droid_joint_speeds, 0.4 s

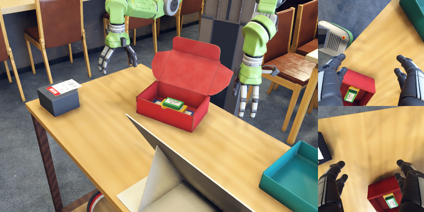R joints 9 -14 64 57 129 135 -34, 494 -262 128, 1 -1 -100, -91 42 -2, 122, tips 19 -69 147, 18 69 147, -18 68 147, -18 -68 147. L joints 8 -10 53 67 124 142 -38, 491 255 128, 1 1 -100, 90 43 1, 120, tips 19 68 146, 18 -68 147, -18 -68 147, -18 68 147. Torso joints 764. Base. Camera 1378 396 672, -74 -38 -56, -48 87 4

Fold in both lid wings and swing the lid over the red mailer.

[-0.03, -0.26, 0.10, 0.22, -0.05, 0.00, 0.01, 0.12, 0.000, 0.011, 0.000, 0.000, -0.015, 0.001, 0.000, -0.014, 0.000, 0.000, 0.015, 0.000, -0.04, -0.24, 0.09, 0.20, -0.07, 0.00, -0.01, 0.14, 0.000, -0.009, 0.000, 0.000, 0.017, 0.000, 0.000, 0.019, 0.000, 0.000, -0.019, 0.000, 0.000, 0.000, 0.000, 0.000]
